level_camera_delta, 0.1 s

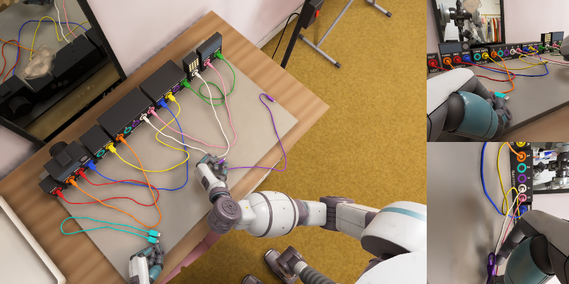R 22 1061 271, 43 64 64, -82 -3 57, 8, tips 21 38 153, 23 78 155, 9 54 92. L -188 1101 -30, 29 82 49, 53 29 -80, 0, tips 46 -81 125, 28 -55 79, 8 -50 80. Base. Camera 1095, 0 95 31, 100 0 0

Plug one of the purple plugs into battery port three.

R497507499500500500501t499500500i499501500m500500500 L500511500501500498500t496500501i500500500m499500502 B500500500
